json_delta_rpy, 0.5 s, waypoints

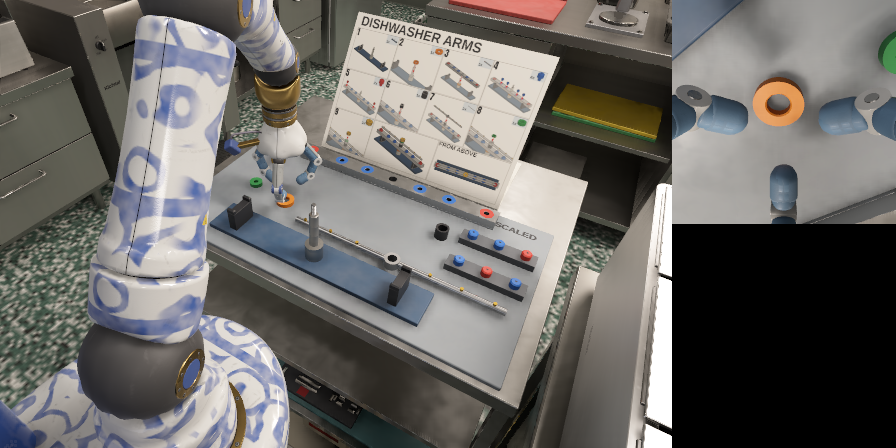R 503 158 45, 1 -1 -100, 91 42 0, 45, tips 0 -31 133, 26 15 133, -27 15 133. Base. Camera -49 -270 598, 64 36 -68, 51 -86 3

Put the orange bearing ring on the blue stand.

{"arm": {"position": {"x": -1.9, "y": -4.0, "z": -42.1}, "rotation": {"roll": 0.0, "pitch": 0.2, "yaw": 10.3}, "thumb": {"thumb_x": 0.0, "thumb_y": 0.3, "thumb_z": 0.8}, "index": {"index_x": 0.3, "index_y": 0.1, "index_z": 0.1}, "middle": {"middle_x": -0.3, "middle_y": 0.1, "middle_z": 0.1}}, "base": {"forward": -0.1, "left": 0.0, "turn_left": 0.0}}
